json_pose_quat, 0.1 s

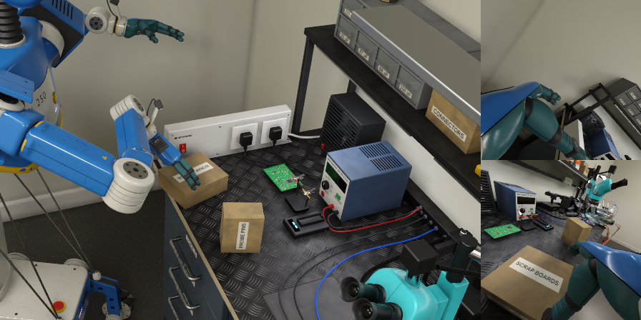R 469 28 859, 31 28 -91, 69 -73 1, 96, tips 15 -36 106, 21 130 107, 4 131 108. L 376 433 1051, 81 -58 -7, -56 -80 21, 96, tips 15 12 123, 21 -106 124, 4 -106 125. Base. Camera 613 -1407 2008, 1 80 -60, 99 5 9
{"right": {"position": [0.469, 0.028, 0.859], "rotation": [0.077, -0.908, -0.361, -0.200], "gripper": 0.096, "thumb": [0.015, -0.036, 0.106], "index": [0.021, 0.130, 0.107], "middle": [0.004, 0.131, 0.108]}, "left": {"position": [0.376, 0.433, 1.051], "rotation": [0.275, 0.718, -0.149, 0.622], "gripper": 0.096, "thumb": [0.015, 0.012, 0.123], "index": [0.021, -0.106, 0.124], "middle": [0.004, -0.106, 0.125]}, "base": [0.000, 0.000, 0.000]}

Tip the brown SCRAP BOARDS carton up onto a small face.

{"right": {"position": [0.476, 0.035, 0.833], "rotation": [0.077, -0.908, -0.360, -0.201], "thumb": [0.016, -0.036, 0.106], "index": [0.021, 0.130, 0.106]}, "left": {"position": [0.377, 0.433, 1.051], "rotation": [0.275, 0.717, -0.150, 0.622]}}
